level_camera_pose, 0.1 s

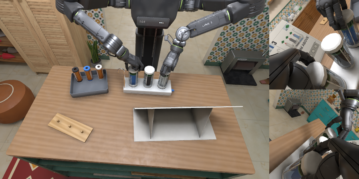R 2 608 589, -1 100 0, 100 1 8, 49, tips 14 10 105, 20 71 105, 5 72 105, -8 33 51, -17 33 46. L 178 608 579, 1 100 1, 54 -1 84, 49, tips 12 -10 105, 20 -71 105, 5 -72 105, -8 -34 51, -18 -33 45. Base. Camera 775, 1 80 59, 100 -2 0
R501652397499600500600501508049t500500500i500500500m500500500r500500500l500500500 L545652395501600501554499584049t500500500i500500500m500500500r500500500l500500500 B500500500

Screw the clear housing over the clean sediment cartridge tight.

R500652397499600500593501463034t501532492i498483498m500482496r500500498l500500498 L545652395500600501586499551034t502469492i499517498m500517496r500500498l500499499
